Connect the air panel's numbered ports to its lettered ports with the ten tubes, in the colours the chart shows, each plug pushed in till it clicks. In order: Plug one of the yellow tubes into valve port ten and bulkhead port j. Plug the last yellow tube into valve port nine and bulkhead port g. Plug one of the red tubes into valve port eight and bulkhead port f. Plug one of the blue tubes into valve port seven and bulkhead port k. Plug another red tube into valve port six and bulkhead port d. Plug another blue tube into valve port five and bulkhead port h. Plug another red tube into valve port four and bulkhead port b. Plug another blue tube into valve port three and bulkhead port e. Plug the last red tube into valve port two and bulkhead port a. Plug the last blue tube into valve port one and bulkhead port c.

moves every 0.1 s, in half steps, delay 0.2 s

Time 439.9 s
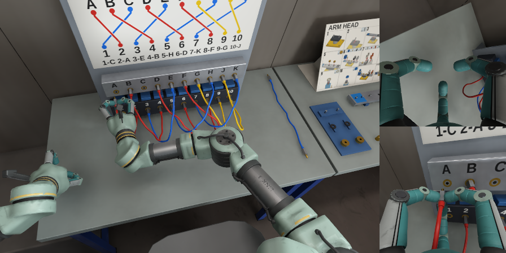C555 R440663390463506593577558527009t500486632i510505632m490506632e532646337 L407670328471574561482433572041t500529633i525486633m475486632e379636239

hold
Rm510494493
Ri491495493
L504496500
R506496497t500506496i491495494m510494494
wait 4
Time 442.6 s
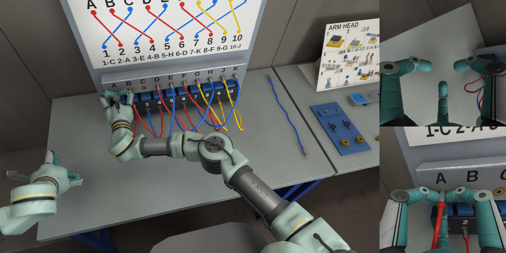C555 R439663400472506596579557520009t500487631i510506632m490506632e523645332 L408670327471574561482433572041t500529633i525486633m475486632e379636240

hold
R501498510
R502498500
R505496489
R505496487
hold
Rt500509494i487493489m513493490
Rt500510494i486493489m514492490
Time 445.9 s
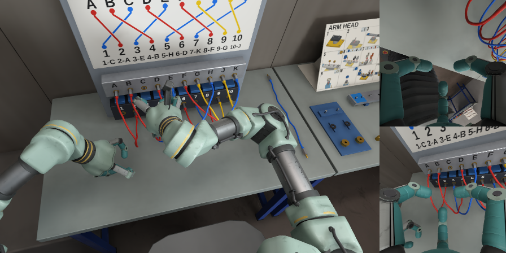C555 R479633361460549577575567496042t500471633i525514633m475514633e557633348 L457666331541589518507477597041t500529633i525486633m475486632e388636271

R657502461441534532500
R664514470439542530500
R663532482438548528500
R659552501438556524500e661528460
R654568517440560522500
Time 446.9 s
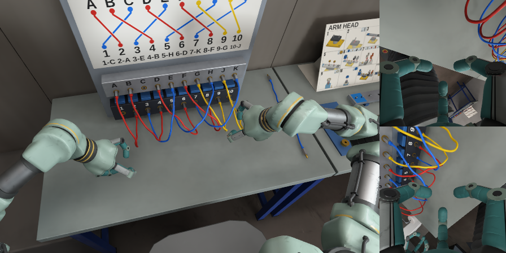C555 R546652359476588541508544411042t500471633i525514633m475514633e623625337 L458666331542589518508477597041t500529633i525486633m475486632e388636272

R648586534456584504500e565538440
R650586536458586502500
R650586536460590498500
R650584536461592494500
R646584534463592489500 L500496498
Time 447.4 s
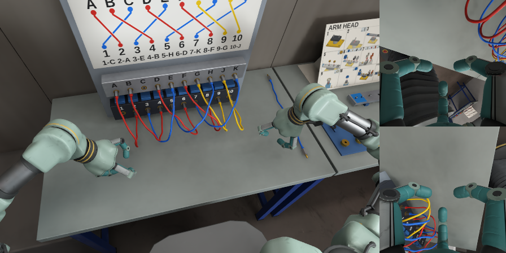C555 R583674367492598516442509419042t500471633i525514633m475514633e644634319 L458666331542589518508477597041t500529633i525486633m475486632e388637272

R642582533467590489500
R631576530469584489500
R607560524477568490500
R576544515483550492500
R539522508491528495500
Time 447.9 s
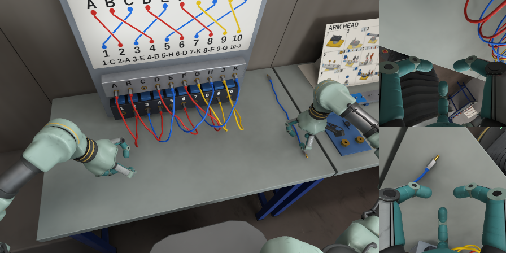C555 R612691374501600492406499467042t500471633i525514633m475514633e646636316 L458666331542589518508477597041t500529633i525486633m475486632e388637272

R514506503
hold
hold
hold
hold
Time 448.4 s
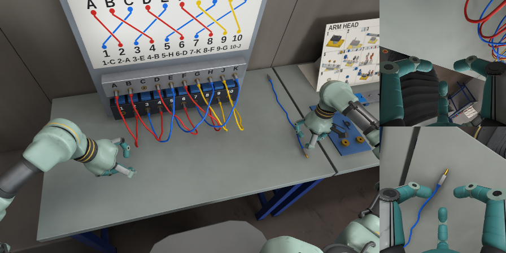C555 R619695375502599486401500484042t500471633i525514633m475514633e645638318 L458666331542589518508477597041t500529633i525486633m475486632e388636272

hold
hold
R494498499 L496500496
hold
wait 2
R501510494t500503500i498499500m502499500
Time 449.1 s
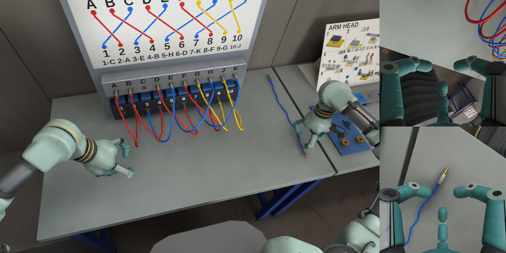C555 R619695376502599486401500483042t500471633i525514633m475514633e644638318 L457666331542589518508477597041t500529633i525486633m475486632e388637272

R503524490t500506500i496498500m505497500
R506546483t500506500i496498500
R508560481i496498500
R506560481t500501499i497498498m502499498
R505550485t500501500i498499500m501499500
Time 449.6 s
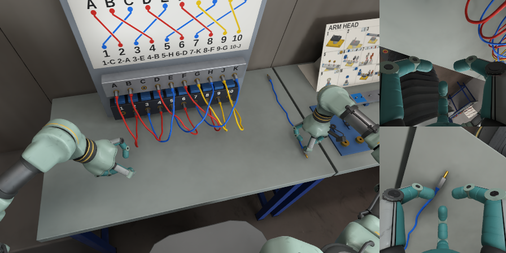C555 R620703374503599486401500483032t500477632i521512633m479512633e646640316 L457666331542589518508477597041t500529633i525486633m475486632e388637272

R501534490t500499500i498499499m503498499
R499522494t500501499i496498498m505497498
Rt500500499i499500500m501500500
Rt500501500i501500501m498501501
Rt500500501
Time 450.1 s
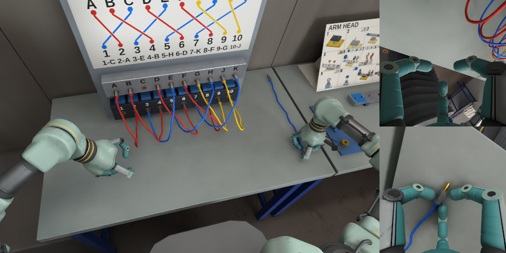C555 R620711372502599486401500483026t500478631i518510631m483510631e646644315 L457666331542589518508477597041t500529633i525486633m475486632e388637272

R500498496m498501501
hold
Rt500504500i497498500m503498500
Rt500505500i496498500
Rt500505500i496498500m504498500
Rt500504500i496498500m504498500
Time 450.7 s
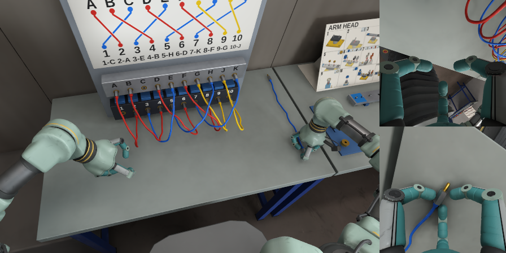C555 R620711372502599486401500483024t500480632i518510632m483510632e646644315 L457666331542589518508477597041t500529633i525486633m475486632e388637272

Rt500498500i500501500m504498501
Rt500500499i499499499m501500499
Rt500502498i497497498m502498498
Rt500504498i496497497m502498497
R498496498t500503499i497498498m502498498
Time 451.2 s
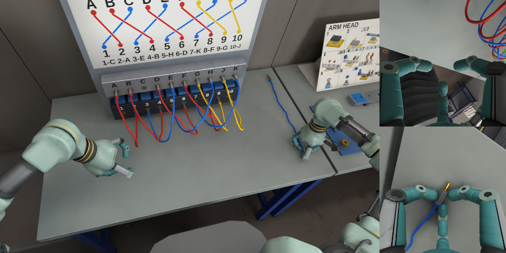C555 R620711372502599486401500483020t500481632i515509632m486509632e646644315 L457666331542589518508477597041t500529633i525486633m475486632e388637272

R498486500t500503499i497498498m502498499
R498474500
R498446502504492502500t500503499i498497499m502498499
R498416500510482501500t500504498i498497499m502497499
R498376498520464502500
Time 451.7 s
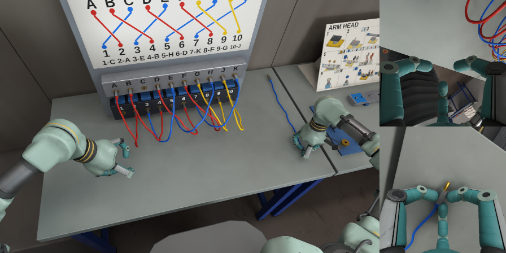C555 R620708372502599487402500482016t500483632i513508631m487508631e646642315 L457666331542589518508477597041t500529633i525486633m475486632e388637272

R499342494528446501500i498497499m502497499
R501314492536428499500
R501298490542418496500t500504498i498496498m503497498
R499292492543414490500t500505498i497496498
R499292494545416484500t500506497i496495497m504496496
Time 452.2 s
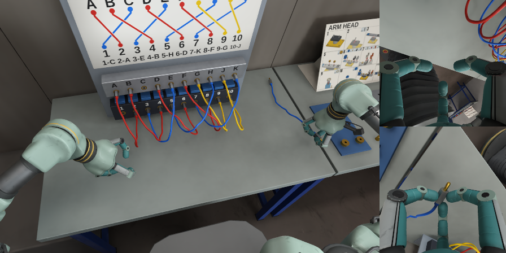C555 R620678372503600507414506449015t500483632i512508631m487507632e652634309 L457666331542589518508477597041t500529633i525486633m475486632e388637272

R498292496544418478500
R498292498545420472500i497495497m503495497
R494294499545422468500e484446520
R490302499545426464500e481430516
R473318495541434464500e479422512
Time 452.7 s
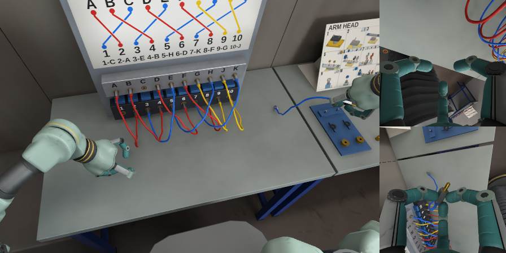C555 R620632373501591542464540416014t500483632i511508631m488508631e654624305 L457666331542589518508477597041t500529633i525486633m475486632e388637272

R453344490537446464500e475422512
R416382480528460473500e469426517
R383418469518474482500i499495498m502495497e462426522
R350456460509486491500e454420522
R333478454e440412528
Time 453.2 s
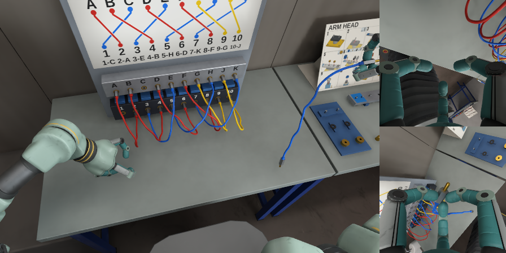C555 R610597372498575566513565425014t500483632i511508631m489508631e650607307 L457666331542589518508477597041t500529633i525486633m475486632e388637272

R322490451
R320492449
R320494449
R320494449m501494497
R320494451
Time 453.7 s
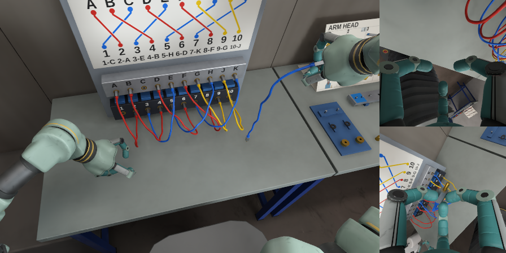C555 R569593361498574568518567428014t500483632i511507631m489507631e631583315 L457666331542589518508477597041t500529633i525486633m475486632e388636272

R322492451
R324492451
R327492452i500495499m501494498e338440509
R341494455e346456505
R362496461
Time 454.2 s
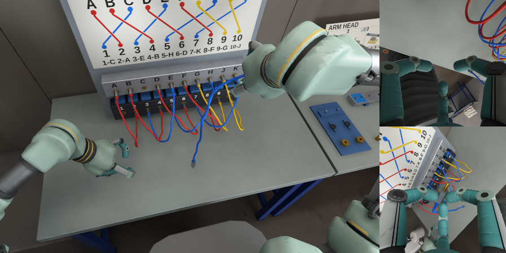C555 R533592351499574567518567428014t500483633i511507631m489507631e605566318 L457666331542589518508477597041t500529633i525486633m475486632e388636272

R401500469
R438506480
R479522490
R506540499
R526564503
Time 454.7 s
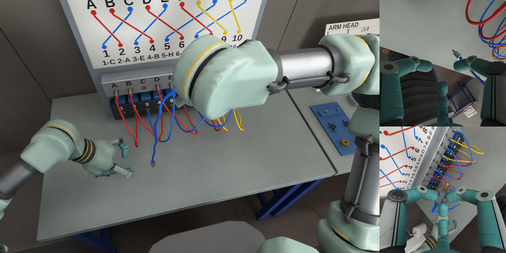C555 R507593344498574567518567428014t500483633i512507631m489507632e578558316 L457666331542589518508477597041t500529633i525486633m475486632e388636272

R537580507 L506498499
R547590508 L514500501
R555586513496500500500e545554546 L526504503
R570570517492500499500e560556542 L547510510
R585552524486500497500e578560537 L568516514
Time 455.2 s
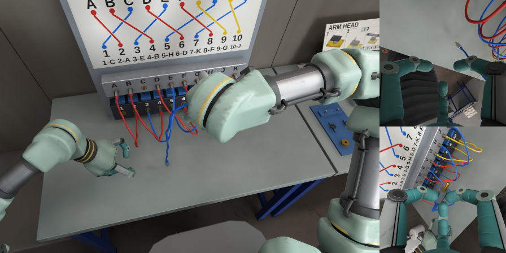C555 R513609346498574568518567428014t500483633i512507631m489507632e582564322 L458666331542589518508477597041t500529633i525486633m475486632e388637272

R597534529484500498500 L586520518
R605524530482500496500 L594522519
R605516530482500496500 L590520517
R599512529482500496500 L578518515
R579508523485500495500 L555512511
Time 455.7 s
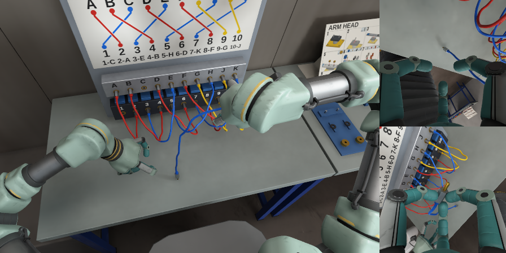C555 R532619352499581559519558421014t500483633i512507631m489507632e600576328 L474671335542589517508478597041t500529633i525486633m475486632e395639283

R556506517490500497500 L535508507
R531502507 L516502502
hold
R502498498500502498500
hold
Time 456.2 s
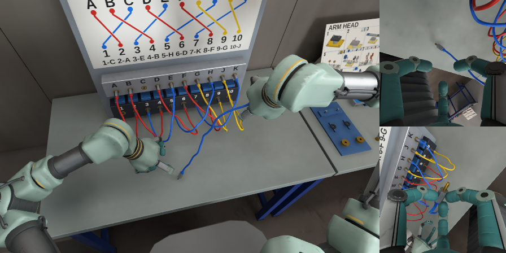C555 R547621357501586552521550416014t500483633i512507631m489507632e615584327 L484674338542589517508477597041t500529633i525486633m475486632e402641292

hold
Rt500507495
hold
R500496496
L504508498498498502500
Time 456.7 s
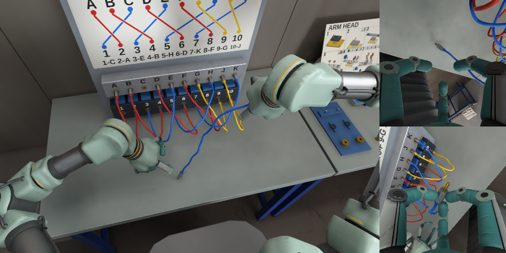C555 R547622357502586551520550416014t500483633i511507631m489507632e615583327 L484674338542589518508477597041t500529633i525486633m475486632e402641292

L510524497495494509500
L520550496490486517500
L528572497485478528500
L536592499481472536500
L540602500482470540500
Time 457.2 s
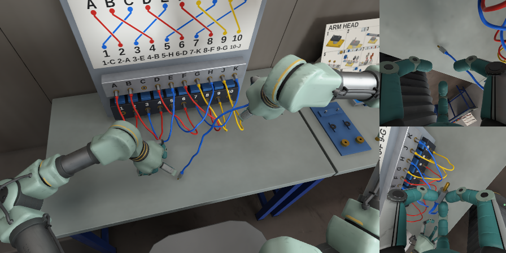C555 R547621356502586552520550416014t500483632i511507631m489507632e615583327 L486679337535592516504482598041t500529633i525486633m475486632e404641295

L541598504483474536500
L541586508489478529500
L538562514492484519500
L536544517497492510500
L528526517
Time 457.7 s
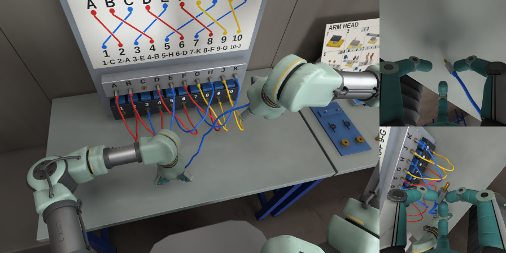C555 R547622357502586551520550416014t500483632i511507631m489507632e615583327 L494701339508599507487494599041t500529633i525486633m475486632e422642309

L521516512500500502500
L511506507
hold
L500498500
hold
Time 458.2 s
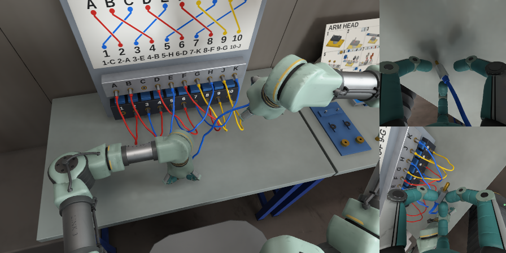C555 R547622357502586551520550416014t500483632i511507631m489507632e615583327 L499706342504600506485495599041t500529633i525486633m475486632e431645313

hold
Lt500497500i498501500m501500501
Lt500489500i491505500m508504501
Lt500487500i489506500m510505500
Lt500489500i489506500m511506500
Lt500491500i490506500m511506500
Lt500493500i495503500m505503500
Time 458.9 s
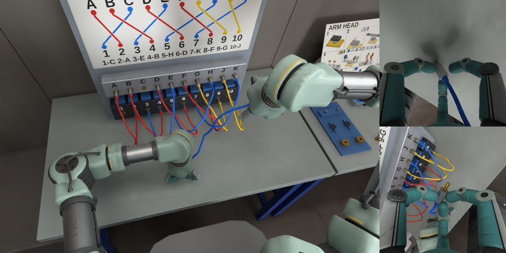C555 R547622357502586551520550416014t500483632i511507631m489507632e615583327 L499706342504600506485494599020t500517633i516491633m483490633e431645314

Lt500503499i498501499m502501499
Lt500498495i491505493m509505492
Lt500493492i485509487m515509487
L500492498t500492494i488507491m512507491
L500482496i490506493m510506493
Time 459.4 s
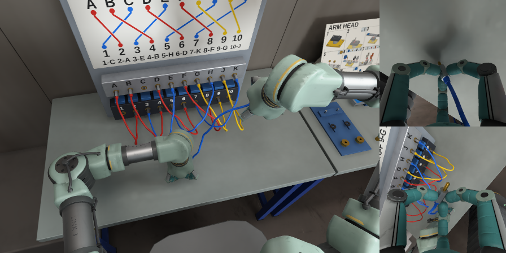C555 R547622357502586551520550416014t500483632i511507631m489507632e615583327 L499706342504600506485494599011t500515632i511494632m488493632e431645314

L496466496
L490450497500504500500
R494510497498500500500 L474436497500510500500i491506492
R487530495494500499500 L457426496498518502500
R475564494488500497500 L439422494496524502500
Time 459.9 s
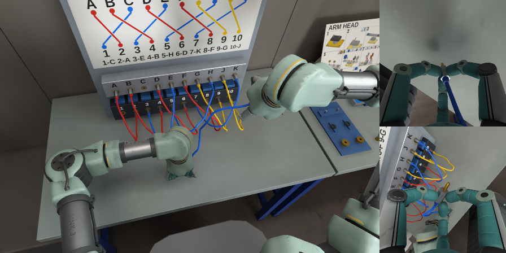C555 R547622357502586551520550416014t500483632i512507631m489507632e615583327 L498701342504600506486494599009t500515631i510495631m489494631e430641314

R465596491482498496500 L431420493496528504500
R459622490477498494500e453568559 L425420493496530504500
R455636488473500495500 L425418493496530504500m510507493
R453642488473500495500 L425418495496530504500t500491495i489507490m512508491
R452644486473500495500 L427420493494530505500t500490494i487508489m514509489e459462468
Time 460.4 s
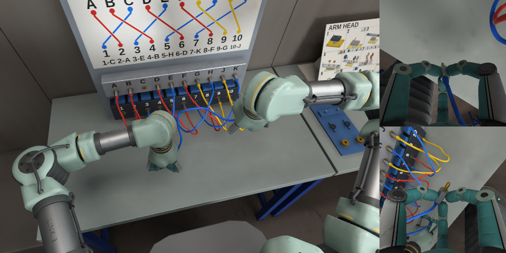C555 R541640355504591541522539411014t500483632i512507632m489507631e609590334 L484684341503600504506496600009t500515631i510495631m489494631e421629309

R452646486473500493500 L435432494496526504500t500489493i487509488m514509488e469468473
R452646486473500493500 L449444495496522504500t500490493m513509489
R453646488473500495500 L467464495498514502500m514509488
R455644490473498495500 L482478496498508502500t500493496i491506492m509507493
R459636490476500496500
